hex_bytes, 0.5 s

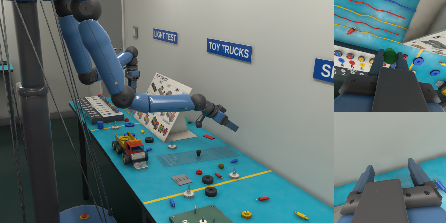R 298 536 1483, 73 57 38, 36 16 -92, 84. L -204 510 1986, 0 100 0, 52 0 -85, 32. Base. Camera 668, 0 31 95, 100 -1 0

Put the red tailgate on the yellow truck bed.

54D2DE93698464C5111B0800800800800800800FFF800800800
